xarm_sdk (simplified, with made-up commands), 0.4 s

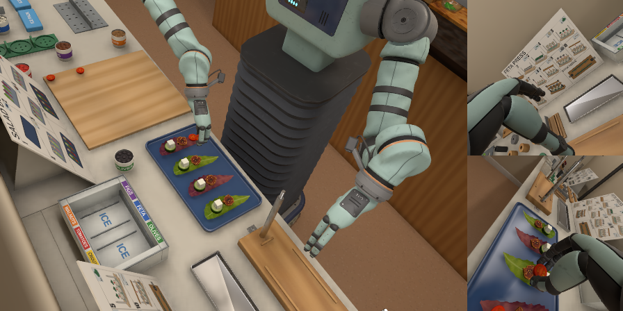R 389 -25 87, 0 0 -100, 52 85 0, 18, tips 12 24 104, 18 54 105, 3 55 105. L 506 403 285, 0 0 -100, -100 0 0, 81, tips 13 10 103, 18 -89 104, 3 -90 105. Base. Camera 963 445 908, -55 -34 -76, -68 71 17
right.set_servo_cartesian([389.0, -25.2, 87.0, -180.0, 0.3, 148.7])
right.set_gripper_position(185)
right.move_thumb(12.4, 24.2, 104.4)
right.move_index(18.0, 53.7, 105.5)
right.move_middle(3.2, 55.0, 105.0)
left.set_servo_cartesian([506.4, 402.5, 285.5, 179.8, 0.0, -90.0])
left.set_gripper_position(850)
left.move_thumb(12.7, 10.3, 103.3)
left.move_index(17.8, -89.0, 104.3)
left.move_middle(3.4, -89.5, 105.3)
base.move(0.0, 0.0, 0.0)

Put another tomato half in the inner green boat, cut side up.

right.set_servo_cartesian([377.1, 1.4, 63.4, -180.0, 0.0, 153.5])
right.set_gripper_position(27)
right.move_thumb(13.5, 31.1, 102.6)
right.move_index(17.7, 49.4, 104.4)
right.move_middle(3.3, 52.9, 104.9)
left.set_servo_cartesian([506.2, 403.1, 285.3, 179.8, 0.0, -90.0])
base.move(0.1, 0.1, 0.0)
